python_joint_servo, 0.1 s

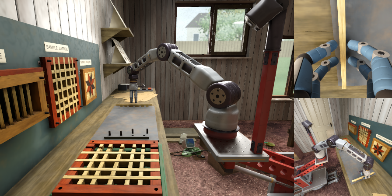R joints 48 55 61 0 65 -137, 777 -536 909, 0 0 -100, 1 100 0, 18, tips 19 -17 147, 18 17 146, -18 17 147, -18 -17 147. Torso joints 395. Camera 657 808 1245, 1 -97 -23, -100 -1 0
arm.servo_j([0.831, 0.958, 1.059, 0.001, 1.128, -2.397])
arm.gripper.move(0.018)
arm.move_thumb(0.019, -0.017, 0.147)
arm.move_index(0.018, 0.017, 0.146)
arm.move_middle(-0.018, 0.017, 0.147)
arm.move_ring(-0.018, -0.017, 0.147)
torso.move(0.395)

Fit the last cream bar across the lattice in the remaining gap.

arm.servo_j([0.831, 0.959, 1.064, 0.001, 1.120, -2.401])
arm.move_thumb(0.019, -0.017, 0.146)
